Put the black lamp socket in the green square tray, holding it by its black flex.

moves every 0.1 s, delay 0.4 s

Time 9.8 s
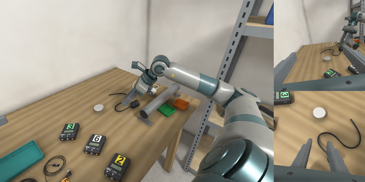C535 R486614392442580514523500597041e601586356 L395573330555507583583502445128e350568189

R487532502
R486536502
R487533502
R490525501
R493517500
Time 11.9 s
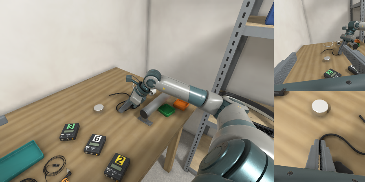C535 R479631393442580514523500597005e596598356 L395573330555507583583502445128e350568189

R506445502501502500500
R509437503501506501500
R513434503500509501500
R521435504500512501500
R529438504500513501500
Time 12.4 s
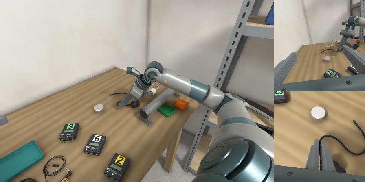C535 R480620394442580514524500597005e595594358 L395573330555507583583502445128e350568189

R536450503501514501500
R540461502501513501500e533463486
R541471501501512501500e533472482
R538480500500510501500e523493484
R535487500500509501500e509517489
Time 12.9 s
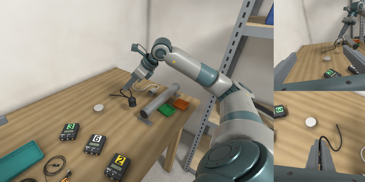C535 R488594396444580523537500593005e597582361 L395573330555507583583501445128e350568189

R533493500500509500500e500534493
R534495501500509500500
R543496501501510500500
R555499500501512500500e503542483
R564506500501514500500e513540473
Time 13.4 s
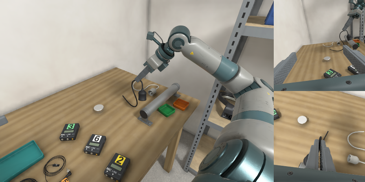C534 R501588402446578531550500586005e607578359 L394576335555507583583502444128e349571194

R566514500500514500500e522533465
R558523500500512500500e525528461
R545531500500509499500e518531464
R531534500e509532470
R518534500500503499500e503530476
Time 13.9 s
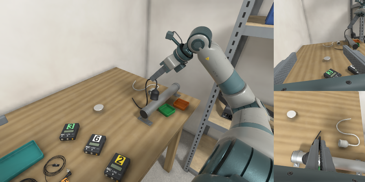C535 R520584398450577540562500578005e608592349 L395573330555507583583501445128e350568189

R510527499
R504520498
R502511498
hold
hold
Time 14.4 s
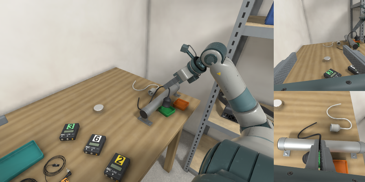C535 R537595399455577545571500571005e614606335 L395573330555507583583502445128e350568189

R500500499
hold
hold
hold
hold
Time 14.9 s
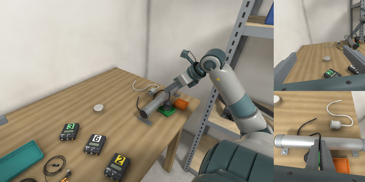C535 R538601399455577545571500570005e614610332 L395573330555507583583502445128e350568189

hold
hold
hold
hold
hold
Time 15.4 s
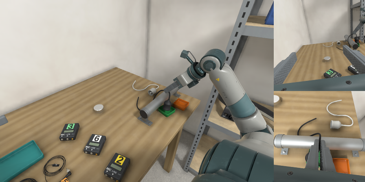C535 R538601399455577545571500570005e614610332 L395573330555507583583502445128e350568189

hold
hold
R501500502
R502503505
R503509507
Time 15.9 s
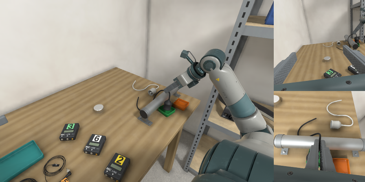C535 R538601399455577545571500570005e614610332 L395573330555507583583502445128e350568189

R503515508
R502519505
R500518501
R500514497
R499509495
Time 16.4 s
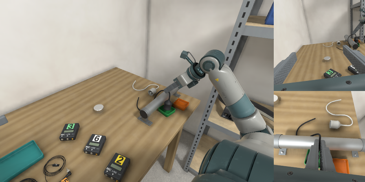C535 R539603401455577545571500570005e614610331 L395573330555507583583502445128e350568189

hold
hold
hold
hold
hold
